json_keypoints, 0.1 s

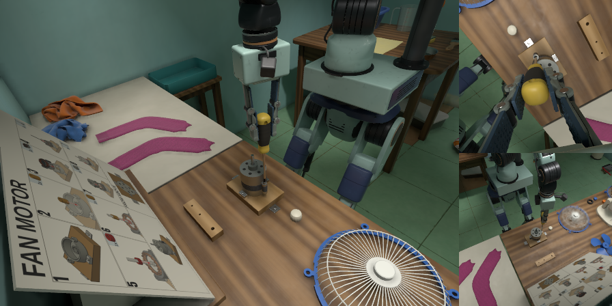R 434 38 1004, 2 3 -100, 93 -37 0, 31. Base. Camera 789 385 1338, -46 -63 -63, -76 65 -10
{"arm": {"points": [432.1, 33.7, 1124.0, 410.6, 46.8, 1004.0, 457.6, 28.3, 1004.2]}, "base": [0.0, 0.0, 0.000]}

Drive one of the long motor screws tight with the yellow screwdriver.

{"arm": {"points": [429.6, 35.4, 1122.0, 420.6, 53.6, 1002.0, 445.7, 22.0, 1002.1]}}
